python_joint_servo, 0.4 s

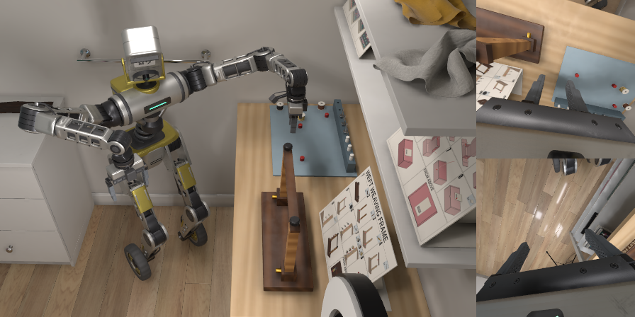R joints -24 129 35 113 -56 81 -140, 376 -275 272, 0 0 -100, 0 100 0, 110. L joints 118 54 -101 75 -75 103 -107, 491 359 302, 3 -4 -100, -78 62 -5, 42. Torso joints 388. Base. Camera 1466 -664 1437, -58 45 -68, 62 79 0
right.servo_j([-0.420, 2.253, 0.611, 1.967, -0.970, 1.415, -2.445])
right.gripper.move(0.110)
left.servo_j([2.063, 0.940, -1.765, 1.314, -1.315, 1.799, -1.862])
left.gripper.move(0.042)
torso.move(0.388)
base.move(0.000, 0.000, 0.000)

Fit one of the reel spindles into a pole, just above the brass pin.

left.servo_j([2.048, 1.098, -1.753, 1.334, -1.330, 1.718, -1.694])
